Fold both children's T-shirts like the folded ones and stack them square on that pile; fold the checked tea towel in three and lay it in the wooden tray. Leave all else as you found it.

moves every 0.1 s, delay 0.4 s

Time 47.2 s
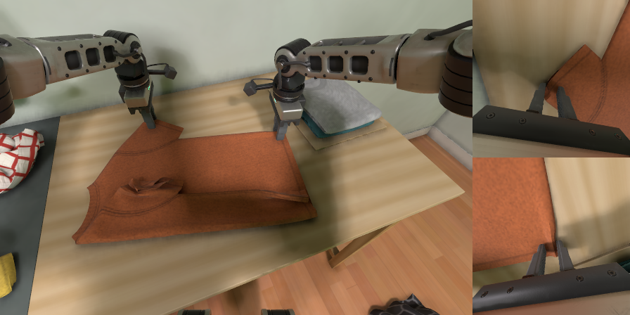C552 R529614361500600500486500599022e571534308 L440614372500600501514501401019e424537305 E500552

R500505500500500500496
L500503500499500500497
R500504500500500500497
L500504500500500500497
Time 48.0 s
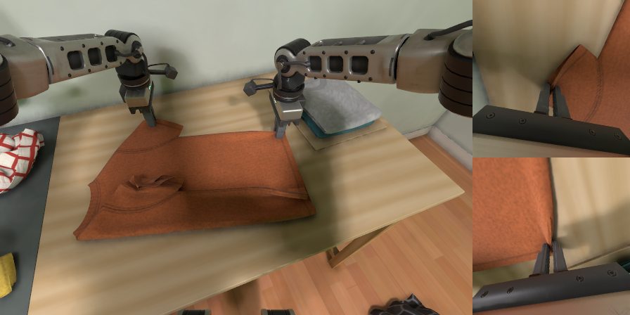C552 R529614361500600500486500599008e570534308 L440614372500600500514500401004e425537305 E500552

hold
R501504500
L500504500500500500506
hold
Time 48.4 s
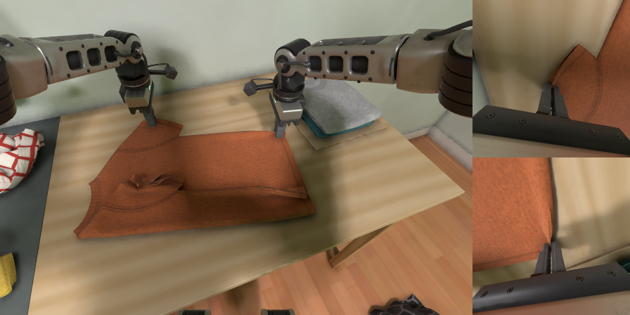C552 R529615361500600500486500599005e570534308 L440614372500600501514501401003e424537305 E500552

hold
hold
hold
R500502500502500500500 L499496498501500500500
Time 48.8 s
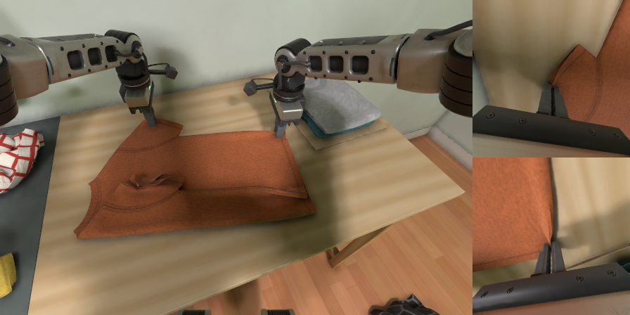C552 R529614361500600500486500599005e571534308 L441614372500600500514500401003e425537305 E500552

R501499499504500500500 L500488497503500500500
R501495498506499500500 L500478495506500500500
R501491496507500501500 L501472491507500501500
R501489495507500501500 L501470487507500501500
R501490495507500501500 L502472485507500501500
R501492494507500501500 L502475483507500501500
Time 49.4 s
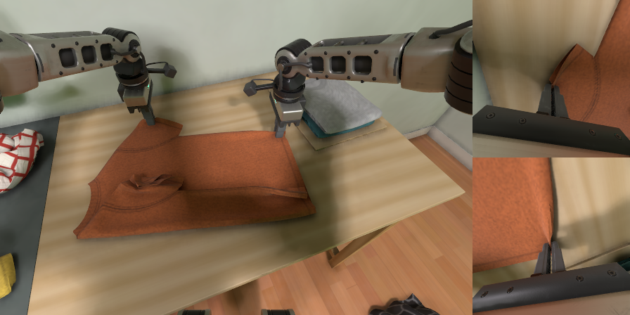C552 R529614360500600503486497599004e572532307 L440612371500600502514502401003e421534304 E500552

R501492493507500501500 L503477480507500501500
R501493492507500501500 L503479477507500501500
R501493491507500501500 L503481475506500500500
R502494491507500501500 L504484474506500500500
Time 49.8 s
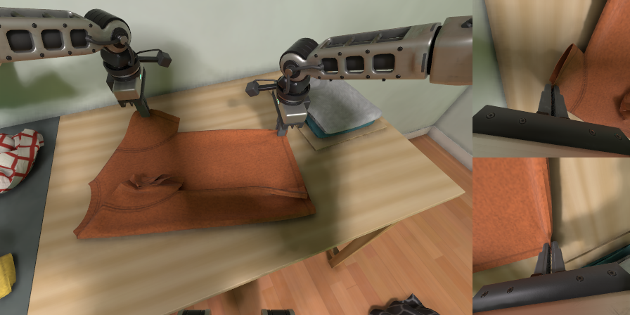C552 R530610358498599513486487598004e579527306 L441600366498599513514514402003e408523299 E500552

R501494490507500501500 L504486473506500501500
R501496490506500501500 L504489472507500501500e486490484
R502497490506500500500 L504493471507500501500
R502499489507500500500 L504497470507500501500
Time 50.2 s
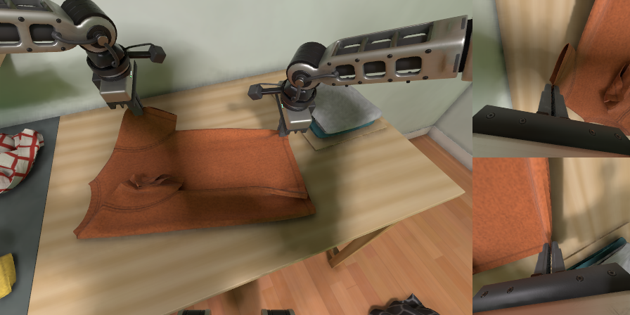C552 R530607356497597523486477596004e585523303 L442591358497597523513523404003e399516291 E500552

R501500489508500501500e509497495 L504500469507500501500
R501500489508500501500e509497495 L504501470507500501500
R502500490507500501500e509498495 L504503471507500502500
R502502490507500501500 L504508472507500502500
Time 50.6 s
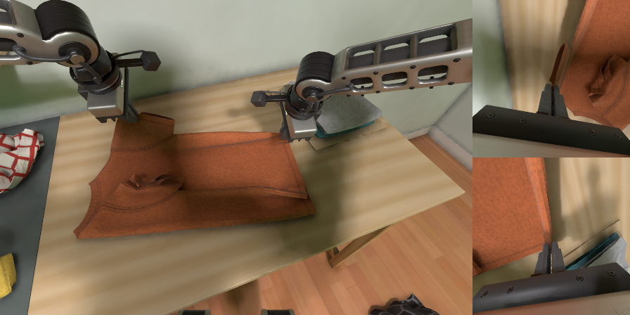C552 R531605351496594533487467593004e589521301 L444585344496594534513534407003e392512284 E500552

R501503490508500501497 L503513473508500501500
R501505491508500501500 L503518476508500501500
R501506493508500501500 L503522480508500501500e498523503
R502508495509500501506 L503525485508500501500e501526506
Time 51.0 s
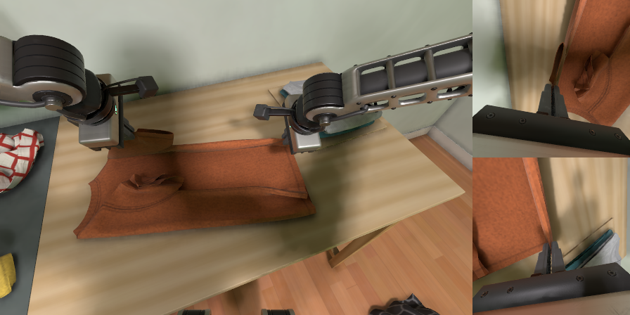C552 R531605347495590543487457589004e593520299 L446585333495590543513543411003e387513279 E500552

R501509496509500501500 L502526489508500501500
R500508497507500501500 L501523493507500501500
R500506499505500501500 L501519496506500501500e503521504
R500503500503500501500 L500511499e500515500
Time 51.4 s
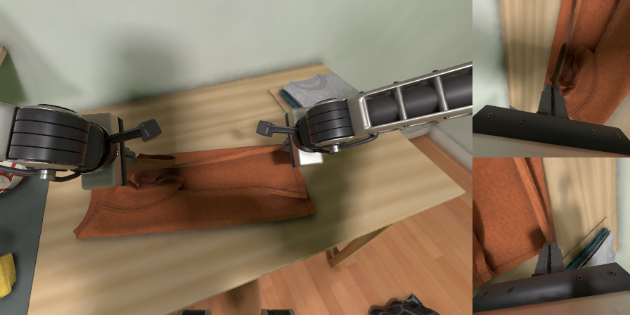C552 R532606342493584554488445583003e596523298 L447593321492584554511555417003e386520278 E500552

R500501500 L500504500e498505499
hold
hold
hold
